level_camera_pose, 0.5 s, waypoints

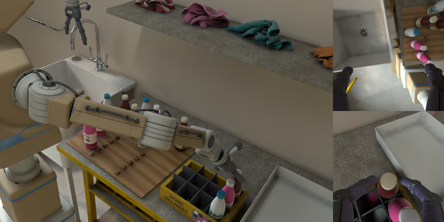R 332 861 837, 62 74 26, 38 0 -93, 41, tips 0 -29 146, 0 28 146. L -377 597 1386, 0 100 0, 71 0 -70, 126, tips 0 75 146, 0 -74 147. Base. Camera 1051, 4 58 81, 100 -7 0
R583715459562574526538500407041t500500500i500500500 L406649597500600500571500430126t500500500i500500500 B500500500

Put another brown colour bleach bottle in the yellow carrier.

R582713460562574526538500407041
